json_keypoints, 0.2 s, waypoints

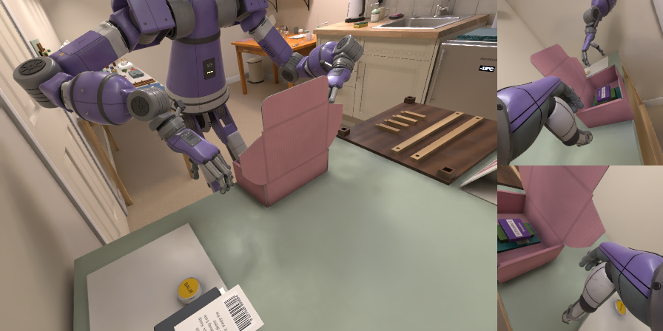R 438 -291 902, 0 1 -100, 94 35 0, 87, tips 15 -4 124, 21 98 125, 4 98 125, -13 98 121. L 460 137 922, 9 -33 -94, -25 91 -34, 46, tips 15 -16 124, 21 -77 125, 4 -77 125, -13 -78 121. Base. Camera 906 -501 1261, -68 48 -56, 64 75 -14
{"right": {"points": [437.4, -291.7, 1022.0, 387.2, -309.6, 901.8, 487.9, -272.1, 902.1], "thumb": [14.9, -4.4, 124.4], "index": [21.4, 97.8, 125.3], "middle": [4.1, 98.4, 125.4], "ring": [-12.6, 98.5, 121.4]}, "left": {"points": [449.2, 176.1, 1034.6, 451.5, 166.5, 910.6, 468.2, 106.6, 933.1], "thumb": [14.6, -16.3, 124.4], "index": [20.7, -77.4, 125.1], "middle": [4.4, -77.4, 125.1], "ring": [-12.5, -78.4, 121.3]}, "base": [0.0, 0.0, 0.000]}

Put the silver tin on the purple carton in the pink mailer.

{"right": {"points": [450.7, -326.3, 1022.0, 397.8, -333.0, 901.8, 504.2, -318.1, 902.1], "middle": [4.1, 98.2, 125.4], "ring": [-12.6, 98.3, 121.4]}, "left": {"points": [449.3, 176.0, 1034.7, 451.6, 166.4, 910.6, 468.3, 106.8, 933.1], "thumb": [14.7, -17.2, 124.8], "middle": [4.4, -77.5, 125.1]}, "base": [0.1, -0.1, 0.000]}
